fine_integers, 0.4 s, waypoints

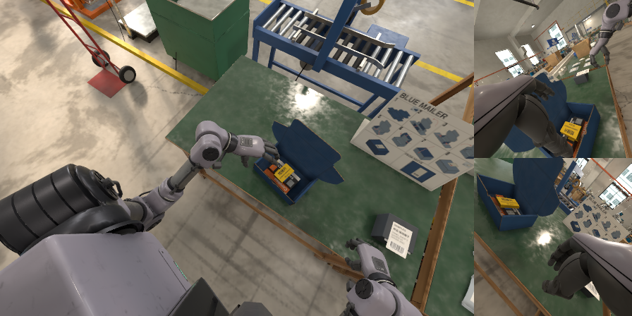R 434 -281 980, 0 0 -100, 90 44 0, 28, tips 15 25 125, 22 69 125, 5 68 125, -13 69 121, -33 69 109. L 412 149 1075, 20 -36 -91, -69 61 -39, 96, tips 15 9 124, 26 -102 125, 5 -103 125, -16 -103 122, -39 -100 104. Base. Camera 198 42 1696, 25 27 -93, 73 -68 0
43355,-28095,97998,-16606,-26660,-13,2812,1514,2537,12474,2244,6884,12510,500,6813,12547,-1271,6855,12120,-3278,6950,10928,41237,14912,107512,-12036,27847,-6487,9600,1527,856,12386,2562,-10249,12517,500,-10303,12517,-1578,-10258,12158,-3920,-9965,10450,0,0,0

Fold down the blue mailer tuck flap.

43299,-28398,98056,-16615,-26673,-2,2828,1520,2535,12478,2235,6930,12502,500,6808,12549,-1274,6783,12116,-3269,6955,10926,41184,14641,107452,-12041,27857,-6497,9600,1536,822,12452,2515,-10256,12514,500,-10377,12508,-1607,-10271,12156,-3968,-9971,10473,-968,4993,663
